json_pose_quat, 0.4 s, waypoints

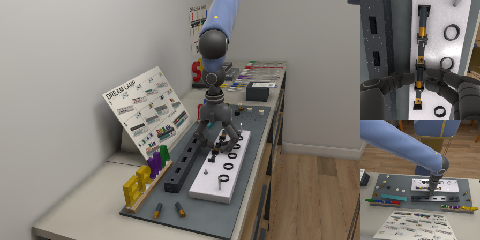R 617 -11 902, 0 -2 -100, -100 -2 0, 21, tips 0 -22 158, 15 22 160, -15 22 160. Base. Camera 372 836 1392, 37 -84 -39, -92 -37 -9
{"arm": {"position": [0.617, -0.011, 0.902], "rotation": [0.008, 0.716, -0.699, 0.005], "gripper": 0.021, "thumb": [0.000, -0.022, 0.158], "index": [0.015, 0.022, 0.160], "middle": [-0.015, 0.022, 0.160]}, "base": [0.000, 0.000, 0.000]}

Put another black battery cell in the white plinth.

{"arm": {"position": [0.618, -0.009, 0.910], "rotation": [0.008, 0.719, -0.695, 0.005], "gripper": 0.022, "thumb": [0.000, -0.024, 0.158], "index": [0.015, 0.023, 0.160]}}
